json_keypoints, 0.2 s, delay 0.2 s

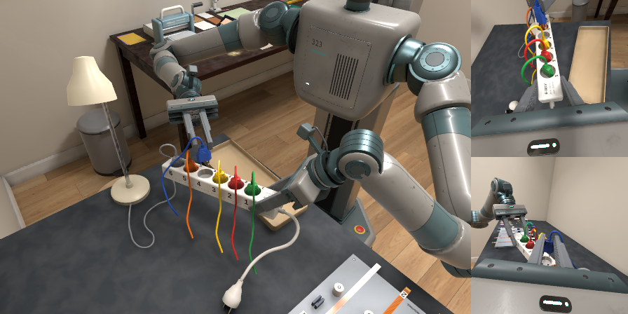R 574 -71 228, 54 84 -4, 84 -54 1, 23. L 554 99 145, 21 -61 -76, -97 -20 -11, 55. Camera 954 383 708, -55 -51 -66, -68 73 0
{"right": {"points": [509.4, -172.1, 232.5, 556.0, -59.5, 227.4, 592.3, -82.8, 227.9]}, "left": {"points": [528.7, 172.6, 236.3, 517.5, 91.9, 140.6, 590.4, 106.6, 148.9]}}

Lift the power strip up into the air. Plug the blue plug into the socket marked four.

{"right": {"points": [512.5, -173.1, 225.9, 562.7, -62.9, 222.1, 590.8, -80.7, 223.0]}, "left": {"points": [526.6, 173.2, 238.0, 522.1, 92.3, 143.8, 584.8, 105.6, 151.5]}}
